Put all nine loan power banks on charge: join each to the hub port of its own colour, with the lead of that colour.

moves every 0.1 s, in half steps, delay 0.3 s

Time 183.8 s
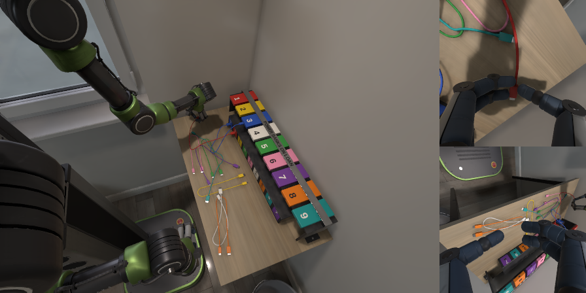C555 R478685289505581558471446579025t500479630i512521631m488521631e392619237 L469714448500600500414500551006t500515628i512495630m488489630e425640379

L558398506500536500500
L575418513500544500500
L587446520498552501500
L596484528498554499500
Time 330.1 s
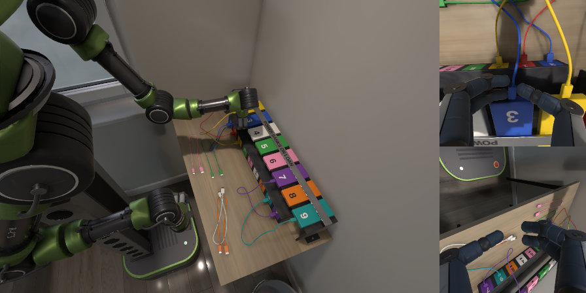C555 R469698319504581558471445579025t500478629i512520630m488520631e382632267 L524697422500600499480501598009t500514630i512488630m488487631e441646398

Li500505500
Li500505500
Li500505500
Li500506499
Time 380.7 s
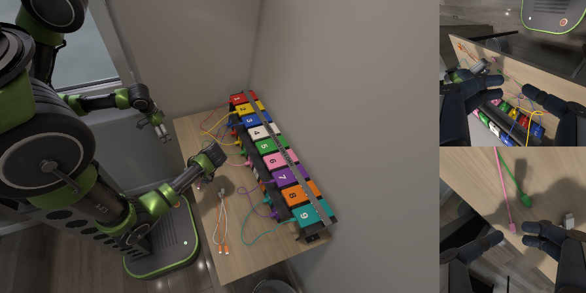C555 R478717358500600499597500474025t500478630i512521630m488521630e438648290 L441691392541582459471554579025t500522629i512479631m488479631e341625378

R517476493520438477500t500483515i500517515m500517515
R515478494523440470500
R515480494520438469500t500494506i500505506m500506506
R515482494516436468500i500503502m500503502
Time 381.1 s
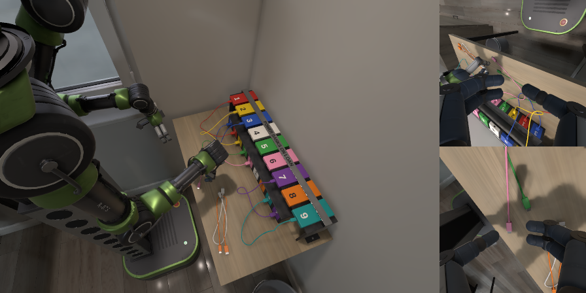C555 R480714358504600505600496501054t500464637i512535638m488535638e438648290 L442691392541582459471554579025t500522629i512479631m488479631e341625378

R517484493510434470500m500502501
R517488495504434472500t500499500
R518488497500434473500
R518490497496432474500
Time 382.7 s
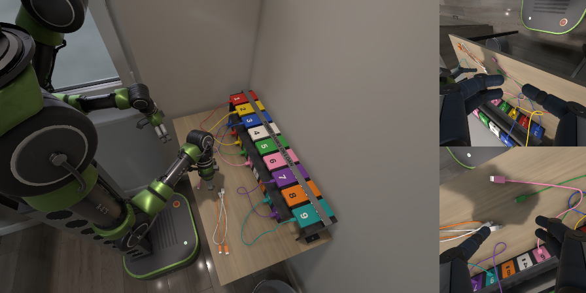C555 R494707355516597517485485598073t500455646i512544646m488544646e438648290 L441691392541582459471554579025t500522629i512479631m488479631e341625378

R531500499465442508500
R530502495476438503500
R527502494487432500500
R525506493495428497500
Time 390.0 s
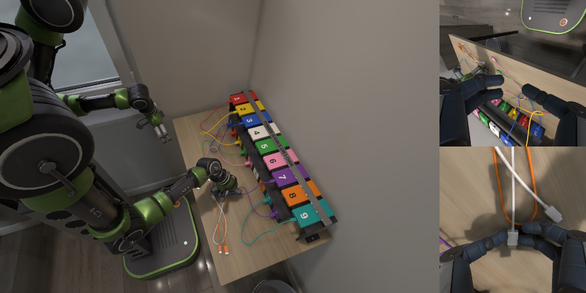C555 R508728345501600500401501516015t500485628i512520628m488513631e435648286 L441691392541582459471554579025t500522629i512479631m488479631e341625378

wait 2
R499496498
R499488498
R499486498
hold
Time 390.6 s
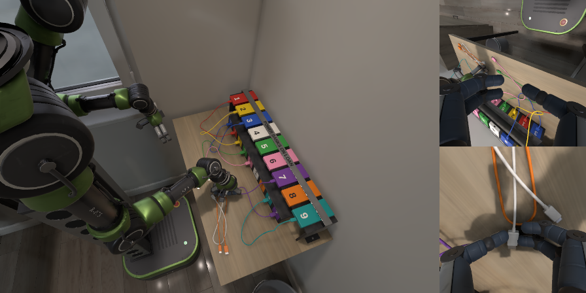C555 R507728345501600500401501516014t500486628i512520628m488513630e435648286 L441691392541582459471554579025t500522629i512479631m488479631e341625378

hold
hold
R500498500
hold
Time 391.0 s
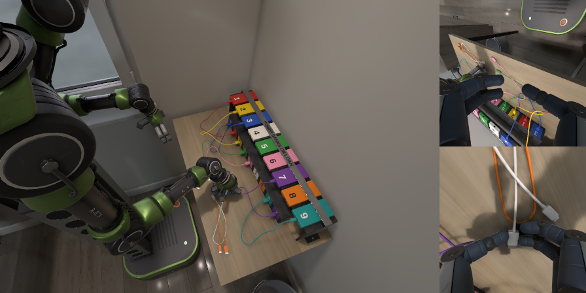C555 R507727344501600500401501516013t500486628i512518629m488514631e434648286 L442691392541582459471554579025t500522629i512479631m488479631e341625378

hold
R500492500500506500500
R501486502500512500500
R504480505500518500500
R507482510500520500500
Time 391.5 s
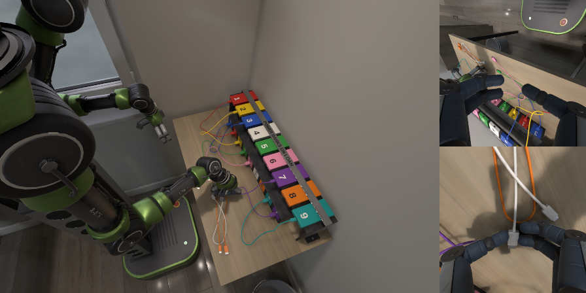C555 R508726344501600500401501516013t500486628i512518629m488514631e434648286 L442691392541582459471554579025t500522629i512479631m488479631e341625378

R511488517500524500500
R515496523500526500500
R517502528500528500500
R517508528500528500500
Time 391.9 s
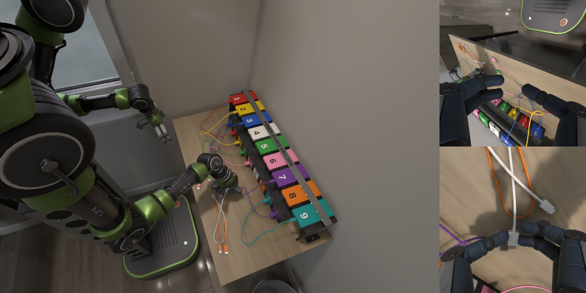C555 R509723346501600500404501528013t500486628i512518629m488514631e436648288 L442691392541582459471554579025t500522629i512479631m488479631e341625378

R515518523500524500500
R511526516500520500500
R504528507
R501526502
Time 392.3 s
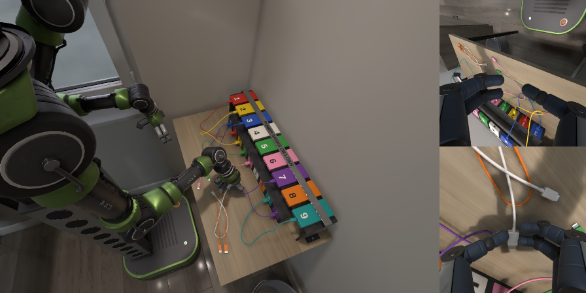C555 R512725351501600500410501544013t500486628i512518629m488514631e442648295 L442691392541582459471554579025t500522629i512479631m488479631e341625378

hold
hold
hold
hold
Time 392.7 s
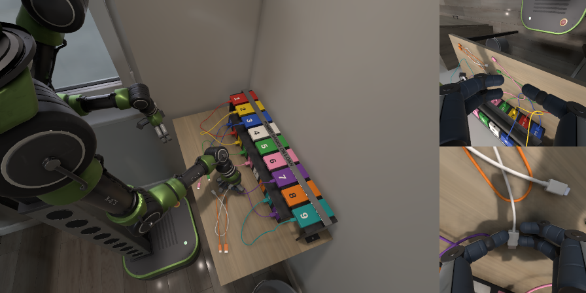C555 R512729352501600500412501548013t500486628i512518629m488514630e444647297 L442691392541582459471554579025t500522629i512479631m488479631e341625378

R500502500500500500500
R500498500499500498500
R502496499t500501500m500499500
Rt500499500i500501500m500501500
Rt500498500i500502500m500502500
Rt500496499i500504500m500503499
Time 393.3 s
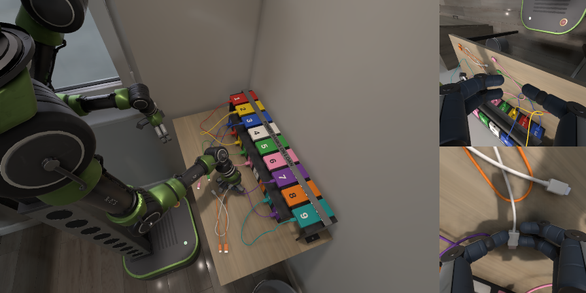C555 R513728352502600499412502548013t500486628i512518629m488514630e444647297 L442691392541582459471554579025t500522629i512479631m488479631e341625378

Ri500502500
Rt500498500i500499500m500502500
Rt500497501m500504500
R498496499t500497502i500499501
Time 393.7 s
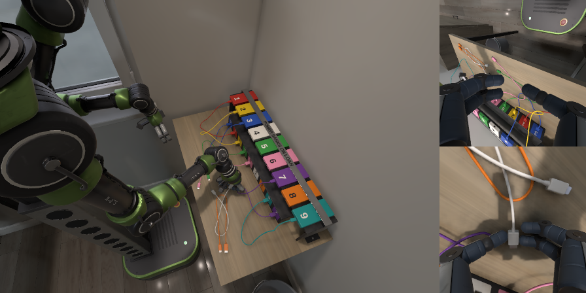C555 R513728352502600499412502548019t500483628i512521629m488517630e444647297 L442691392541582459471554579025t500522629i512479631m488479631e341625378

R498476499t500497501
R498454499501500502500t500498501i500501501
R498440499
R496442499
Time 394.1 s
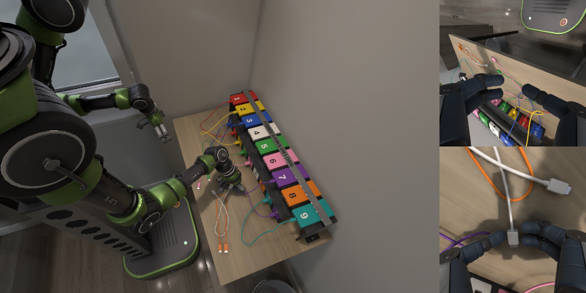C555 R513727352502600499412502548023t500480629i512520630m488520630e444647297 L442691392541582459471554579025t500522629i512479631m488479631e341625378

R496460499501500502500
hold
hold
hold
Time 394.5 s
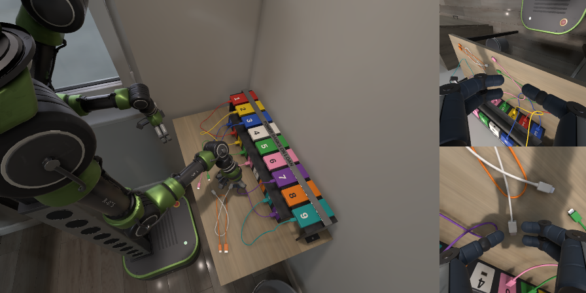C555 R512718352501600500412501548024t500479629i512520630m488521630e442648295 L442691392541582459471554579025t500522629i512479631m488479631e341625378

R502514499
R502528499
R502538499
R502540499
R501540498
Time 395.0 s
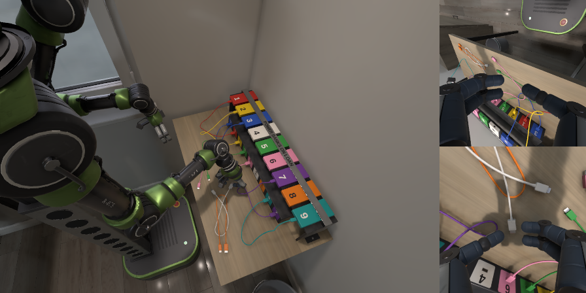C555 R512718352500600500412500548024t500479629i512520630m488521630e442648295 L442691392541582459471554579025t500522629i512479631m488479631e341625378

R499538498500500500500
R499532498
R500526500
hold
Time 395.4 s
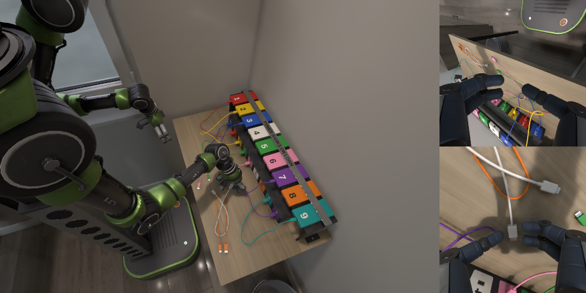C555 R513725352500600500412500548024t500479629i512520630m488521630e444647297 L442691392541582459471554579025t500522629i512479631m488479631e341625378

R498510499
Rt500503502i500496501m500496501
hold
Ri500496501m500496501
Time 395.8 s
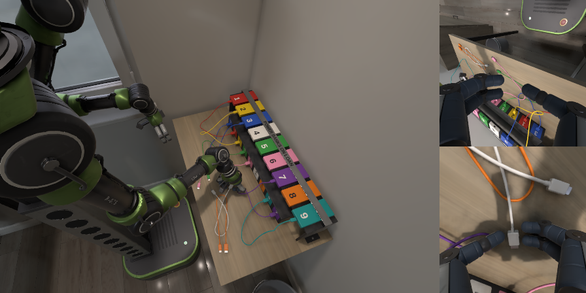C555 R513729352501600500412501548023t500480628i512520630m488521630e444647298 L441691392541582459471554579025t500522629i512479631m488479631e341625378

Rt500504501i500495500m500495500
Rt500504501i500495500m500495500
Ri500495500m500495500
Rt500498501i500495500m500501500
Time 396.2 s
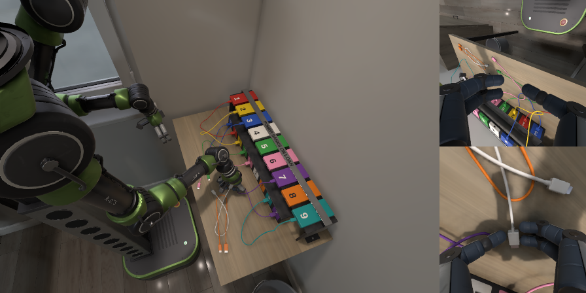C555 R513728352501600500412501548017t500483628i512517631m488517631e444647298 L441691392541582459471554579025t500522629i512479631m488479631e341625378

Ri500495500m500501500
Ri500495500
Ri500495500
hold
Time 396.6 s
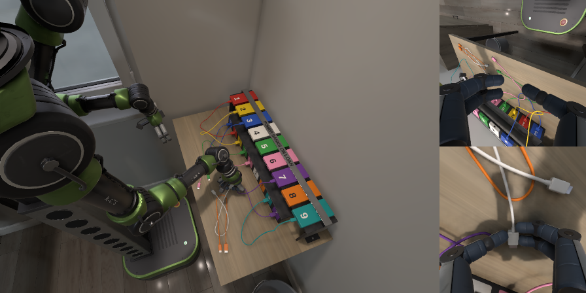C555 R513729352501600500412501548011t500485628i512511630m488514630e444647298 L441691392541582459471554579025t500522629i512479631m488479631e341625378

Ri500495500
Ri500495500
hold
Ri500495500
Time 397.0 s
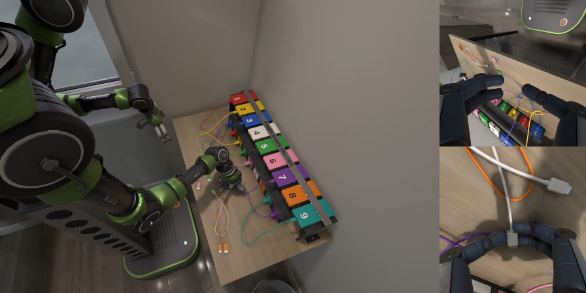C555 R513729352501600500412501548011t500484628i512508630m488515630e444647298 L441691392541582459471554579025t500522629i512479631m488479631e341625378

Ri500495500
Rt500498501i500495500
Ri500495500
Rt500500501i500499499m500499500
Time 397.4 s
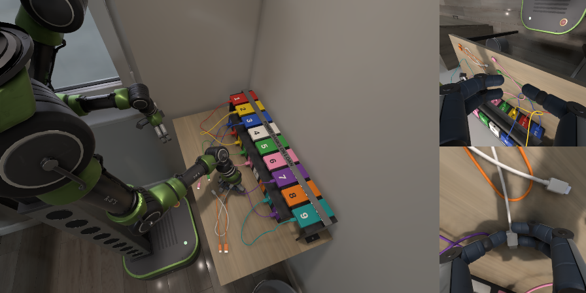C555 R513729352501600500412501548010t500483628i512506631m488515630e444647298 L441691392541582459471554579025t500522629i512479631m488479631e341625378

Rt500503499i500498498m500497499
Ri500497498
hold
hold
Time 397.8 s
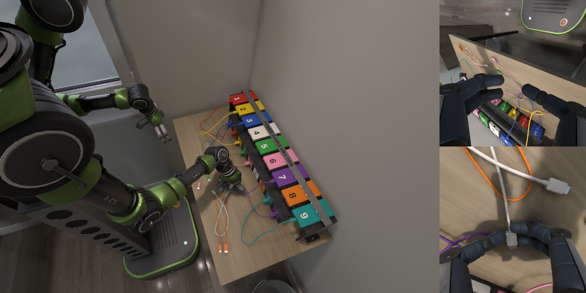C555 R513729352501600500412501548010t500483628i512505631m488515630e444647298 L441691392541582459471554579025t500522629i512479631m488479631e341625378

R497500497
R497494497
R499488498
R499480498
R499476498t500501500i500498499m500499500
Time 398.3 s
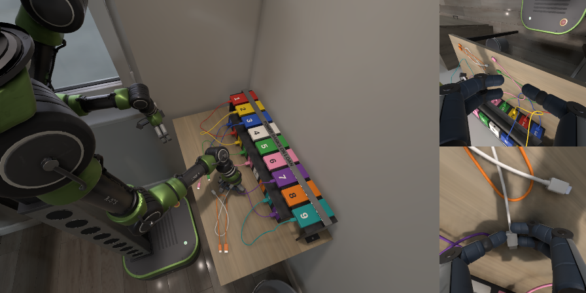C555 R513729352501600500412501548009t500483628i512505630m488513630e444647297 L441691392541582459471554579025t500522629i512479631m488479631e341625378

R498470499500502500500
R499458498500508500500
R499444498500518500500t500502500
R501426498500536500500
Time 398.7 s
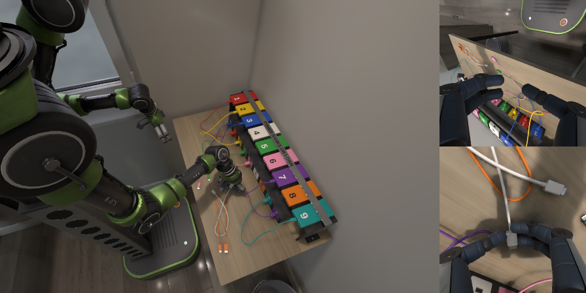C555 R513725352500600500412500548009t500483628i512505631m488513630e443647296 L442691392541582459471554579025t500522629i512479631m488479631e341625378

R504414499500554500500i500497498
R507410502500566500500
R512418511500572500500t500503499i500496498m500498499
R526450526498570501500
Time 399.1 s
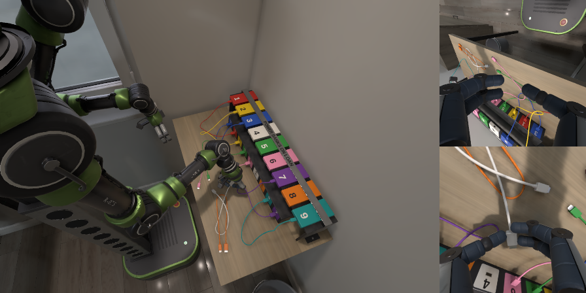C555 R513715351500600500420500560010t500483629i512505631m488513630e444647297 L442691392541582459471554579025t500522629i512479631m488479631e341625378

R541488540499566502500
R555540544501554502500
R558576541504542501500t500502499
R558588533508522498500t500503499
